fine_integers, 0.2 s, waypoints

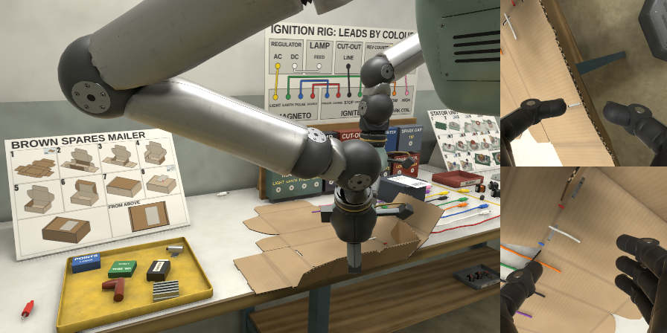R 429 -81 110, -3 4 -100, -58 81 6, 74, tips 0 -52 145, 23 40 146, 0 40 146, -23 40 146. L 287 76 86, 37 -35 -86, -73 47 -50, 33, tips 0 27 129, 23 -98 133, 0 -23 131, -23 -96 135. Base. Camera -200 496 416, 89 -38 -25, -39 -92 -1
42874,-8097,10957,9613,-29707,-819,7431,0,-5159,14496,2303,4032,14645,0,4042,14644,-2303,4018,14641,28709,7558,8642,-13434,25471,-7483,3267,0,2697,12879,2303,-9815,13315,0,-2340,13080,-2303,-9553,13504,0,0,0

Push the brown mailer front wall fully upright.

42748,-7548,7435,11753,-29031,-273,5609,0,-4160,14496,2303,3175,14643,0,3184,14642,-2303,3157,14639,28081,9871,8591,-10137,26816,-6789,4803,0,3497,13057,2303,-10198,12974,0,-3057,13039,-2303,-10180,13021,-18,2,-2
